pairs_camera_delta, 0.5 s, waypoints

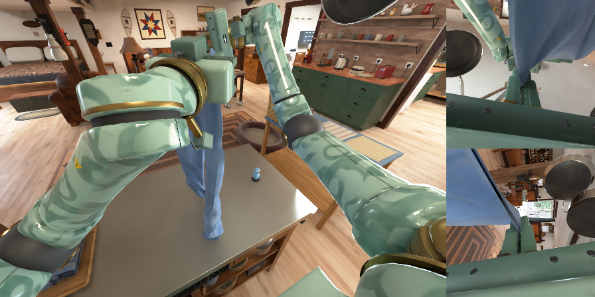R -101 -261 422, -97 24 7, -22 -70 -68, 4. L -14 -160 290, 28 -65 70, -96 -18 22, 4. Base. Head -26 37. Camera 1621, 0 -80 -60

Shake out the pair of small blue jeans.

R: position x=+0 y=+0 z=+0 rotation rx=-0.1 ry=+0.0 rz=+0.0 grip=-4 | L: position x=+0 y=+1 z=+0 rotation rx=-0.3 ry=+0.4 rz=+0.4 grip=-3 | base forward=+0 left=+0 turn_left=+0.0 | head pan=+0.2 tilt=-0.1
